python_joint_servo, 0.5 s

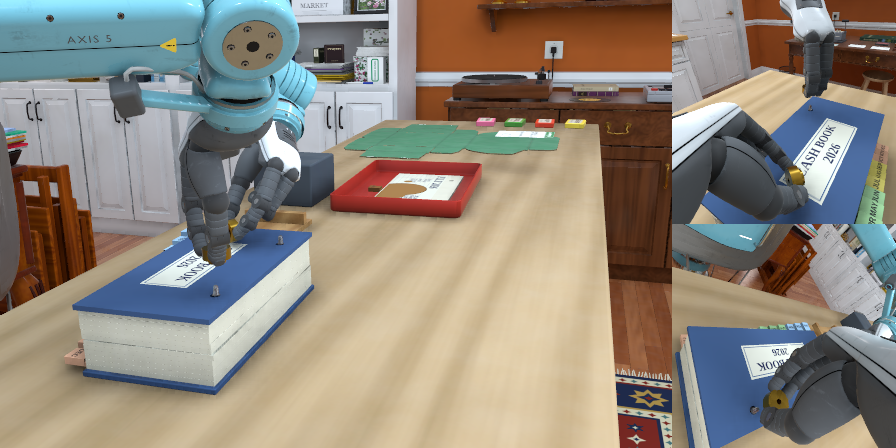R joints 102 15 -91 47 129 -93 -93, 557 -87 120, 0 0 -100, -59 80 0, 17, tips 16 31 124, 24 61 125, 7 64 125. L joints 91 45 -90 96 117 -40 9, 507 66 92, -38 -50 -78, -78 62 -2, 10, tips 15 -29 124, 15 -63 125, 6 -45 63. Torso joints 253. Base. Camera 835 -640 309, -27 92 -27, 96 28 -2
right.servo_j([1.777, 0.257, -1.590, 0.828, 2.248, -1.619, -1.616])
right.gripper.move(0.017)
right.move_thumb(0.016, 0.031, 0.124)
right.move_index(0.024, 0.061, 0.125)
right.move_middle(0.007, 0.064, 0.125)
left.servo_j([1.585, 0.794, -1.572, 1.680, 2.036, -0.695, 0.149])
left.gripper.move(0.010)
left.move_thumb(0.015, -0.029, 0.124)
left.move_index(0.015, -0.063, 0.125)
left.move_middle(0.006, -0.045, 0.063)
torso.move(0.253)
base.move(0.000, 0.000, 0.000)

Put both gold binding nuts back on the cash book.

right.servo_j([1.778, 0.257, -1.590, 0.830, 2.248, -1.619, -1.615])
right.gripper.move(0.002)
right.move_thumb(0.016, 0.041, 0.121)
right.move_index(0.023, 0.058, 0.124)
right.move_middle(0.006, 0.057, 0.122)
left.servo_j([1.876, 0.746, -1.804, 1.896, 1.502, -0.681, 0.610])
left.gripper.move(0.000)
left.move_thumb(0.016, -0.040, 0.121)
left.move_index(0.017, -0.053, 0.122)
